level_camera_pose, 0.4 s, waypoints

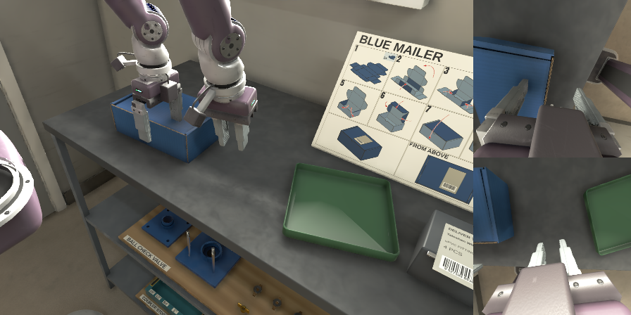R 8 378 540, 13 97 19, 92 -4 -39, 30. L -157 414 640, 0 100 2, -54 1 -84, 93. Base. Camera 505, 2 62 79, 100 -4 0
R502595385513597519592496461030 L461603410500600502446501416093 B500500500

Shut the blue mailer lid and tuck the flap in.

R515593371534591523593471477030 L463601414499600501446500416094
